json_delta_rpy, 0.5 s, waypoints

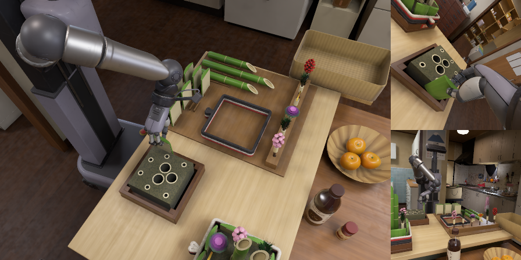R 447 -234 130, -1 -3 -100, -16 -99 3, 7, tips 13 29 104, 19 49 105, 5 49 105, -9 36 47. Base. Camera 720 -624 851, -22 52 -83, 94 33 -4

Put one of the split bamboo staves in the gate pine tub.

{"arm": {"position": {"x": 0.0, "y": 0.0, "z": -14.2}, "grip": 0.00, "thumb": {"thumb_x": 1.4, "thumb_y": 12.8, "thumb_z": -4.6}, "index": {"index_x": -0.5, "index_y": -6.7, "index_z": -2.3}, "middle": {"middle_x": -0.3, "middle_y": -6.4, "middle_z": -2.9}, "ring": {"ring_x": 0.0, "ring_y": 0.0, "ring_z": -0.1}}}
